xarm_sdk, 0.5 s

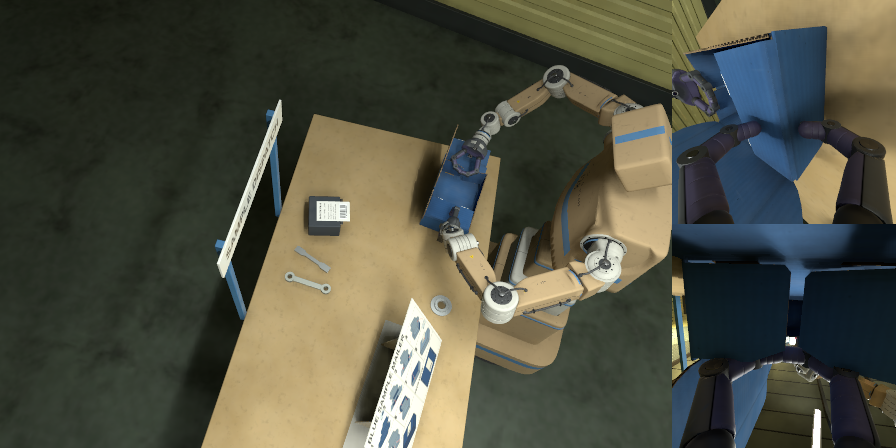R 454 -75 873, 16 96 -22, -99 16 -3, 0, tips 0 -7 129, 0 3 130. L 441 128 872, 12 -67 -73, 10 74 -66, 37, tips 0 22 129, 0 -31 135. Base. Camera 556 1094 2525, 13 -43 -89, -92 -38 6
right.set_servo_cartesian([453.6, -74.9, 872.8, -172.7, 77.3, -92.2])
right.set_gripper_position(0)
right.move_thumb(0.0, -6.9, 129.0)
right.move_index(0.0, 3.0, 129.6)
left.set_servo_cartesian([441.0, 127.8, 872.0, -138.0, 9.0, -179.3])
left.set_gripper_position(250)
left.move_thumb(0.0, 22.4, 129.1)
left.move_index(0.0, -31.3, 134.5)
base.move(0.0, 0.0, 0.0)

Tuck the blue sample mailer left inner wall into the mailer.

right.set_servo_cartesian([450.7, -75.9, 861.8, -175.0, 77.9, -94.1])
right.set_gripper_position(4)
right.move_thumb(0.0, 8.3, 117.6)
right.move_index(0.0, -19.7, 110.8)
left.set_servo_cartesian([440.6, 123.8, 862.0, -153.8, 11.2, -179.3])
left.set_gripper_position(236)
left.move_thumb(0.0, 22.0, 129.3)
left.move_index(0.0, -29.2, 134.3)
base.move(0.0, 0.1, 0.0)
